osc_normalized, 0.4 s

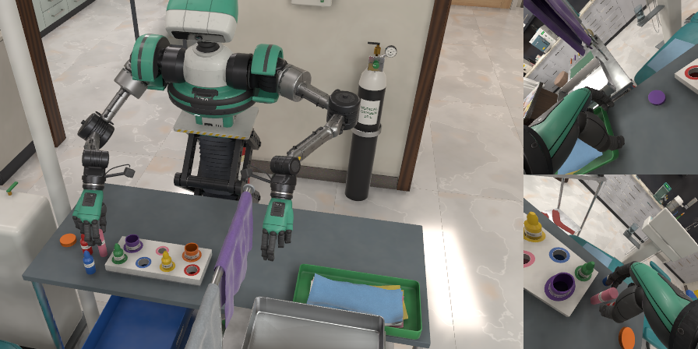R 618 -175 79, 0 0 -100, 100 9 0, 38, tips 15 20 125, 24 73 125, 6 74 125, -10 40 66, -21 39 59. L 612 327 130, 1 1 -100, -100 0 -1, 61, tips 15 -9 125, 23 -85 126, 6 -85 126, -10 -40 66, -21 -39 59. Base. Camera 1620 497 1115, -79 -16 -59, -20 98 1

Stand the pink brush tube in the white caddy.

[-0.003, 0.000, -0.073, 0.000, 0.000, 0.000, 0.21, 0.000, 0.000, 0.000, 0.000, 0.000, 0.000, 0.000, 0.000, 0.000, 0.000, 0.000, 0.000, 0.000, 0.000, 0.000, 0.000, 0.000, 0.000, 0.000, 0.000, 0.000, -0.29, 0.000, 0.000, 0.000, 0.000, 0.000, 0.000, 0.000, 0.000, 0.000, 0.000, 0.000, 0.000, 0.000, 0.000, 0.000, 0.000, 0.000, 0.000]
